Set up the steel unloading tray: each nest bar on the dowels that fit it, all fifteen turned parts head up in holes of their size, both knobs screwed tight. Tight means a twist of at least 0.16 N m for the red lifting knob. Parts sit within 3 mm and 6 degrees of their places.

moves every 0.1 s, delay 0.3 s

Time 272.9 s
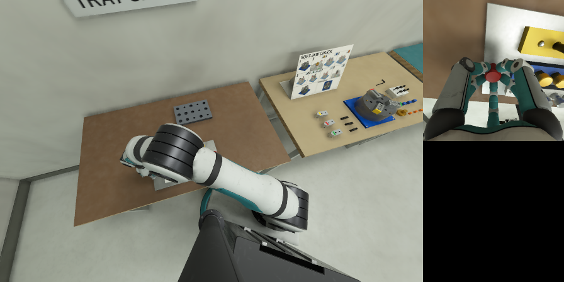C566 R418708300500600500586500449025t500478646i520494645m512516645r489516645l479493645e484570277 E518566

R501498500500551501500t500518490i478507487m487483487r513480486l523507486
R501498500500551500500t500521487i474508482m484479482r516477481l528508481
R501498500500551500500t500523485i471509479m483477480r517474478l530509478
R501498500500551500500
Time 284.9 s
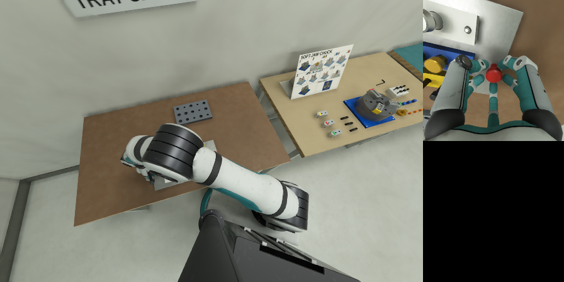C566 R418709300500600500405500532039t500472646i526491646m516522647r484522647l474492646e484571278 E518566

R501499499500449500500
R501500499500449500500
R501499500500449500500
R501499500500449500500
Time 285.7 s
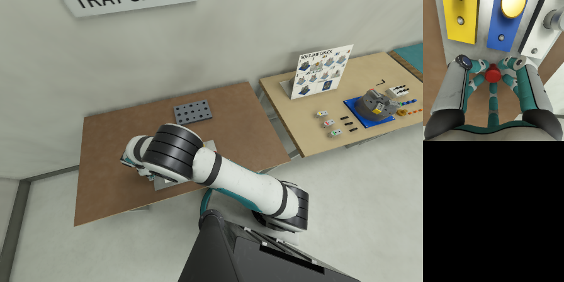C566 R418709300500600500475500403039t500472646i526491646m516522647r484522647l474492646e483571277 E518566

R501499500500449500500
R502499500500451500500t500501500i499500500m499499500r501499500l501500500
R502499500500461500500t500504500i496501500m497496500r503496500l504501500
R501499500500473500500
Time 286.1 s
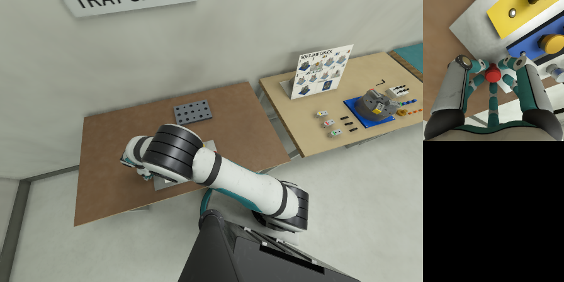C566 R418709300501600500549500413039t500472646i526491646m516522647r484522647l474492646e483571277 E518566

R501499500499486500500t500504500i496502500m497496500r503496500l504501500
Rt500504500i496502500m498496500r502497500l504501500
R501499500500500501500t500502499i497501498m498497498r502497498l503501498
Rt500510494i485504492m491487491r510487491l515505492
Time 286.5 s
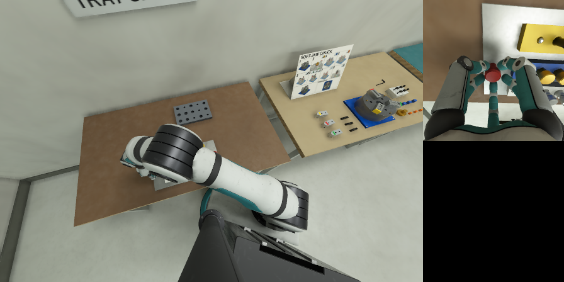C566 R418709300501600501584500446033t500475646i524492646m514520647r486519647l476492646e483571277 E518566

R501500500500500500500t500519489i475508483m484478482r516478482l526508483
R501499500t500523486i470510479m482475479r519474478l530510479
R501498500500503500500t500519489i475508483m484479483r516478482l526508483
R501498500500521500500t500515492i480506488m488483488r513482487l521506487
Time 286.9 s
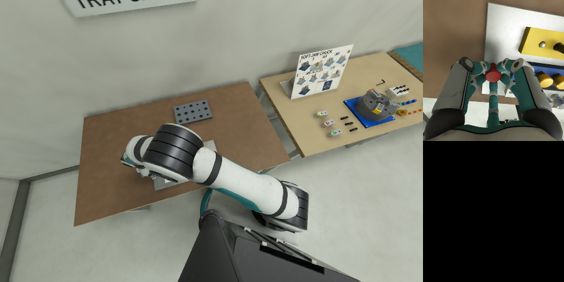C566 R418709300500600500586500450026t500477646i520493645m512516645r488516646l479493645e483571278 E518566

R501498500500541500500
R501498500500550500500t500516491i479507487m486482486r513481486l523506486
R501498500500551500500t500520488i474508483m484478482r516477482l527507482
R501498500500551500500t500522487i471509480m482476479r518474479l530508479
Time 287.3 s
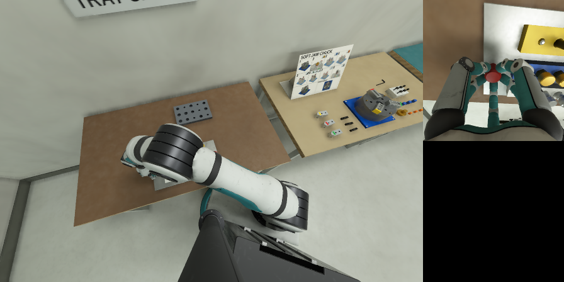C566 R418709300500600500579500439025t500478645i520494645m511516645r489516645l479494645e483571278 E518566

R501498500500551500500
R502498500500552500500i472509480
R502498500500552500500
R502498500500551500500
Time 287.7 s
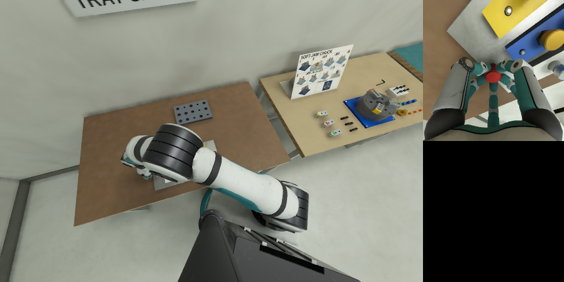C566 R418709300500600500506500400024t500478645i519494645m511516645r489516645l480494645e484571278 E518566

R502498500500551499500
R502498500500551499500
R503498500500551500500
R503498500500551500500
